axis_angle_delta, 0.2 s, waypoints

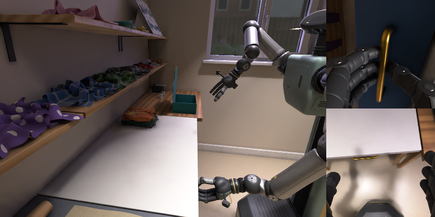R 513 -84 973, 57 1 -82, 1 -100 0, 119, tips 0 -69 145, 23 67 147, 0 67 147, -23 67 147. L 601 396 669, 96 2 -28, 28 1 96, 7, tips 0 16 145, 23 -8 147, 0 -9 146, -23 -8 147. Base. Camera 633 1087 1268, 16 -93 -32, -98 -18 2

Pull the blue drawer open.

right position: 0.0 0.0 0.0; gripper: 11.9; thumb: 0.0 0.1 0.0; index: 0.0 -0.1 0.0; middle: 0.0 -0.1 0.0; ring: 0.0 -0.1 0.0
left position: 0.0 0.0 0.1; rotation: -0.49 -0.86 0.14 0.1; gripper: 0.0; thumb: 0.0 -1.9 -0.9; index: 0.0 0.8 -0.4; middle: 0.0 1.0 -0.4; ring: 0.0 0.9 -0.5
base: 0.0 0.0 0.0
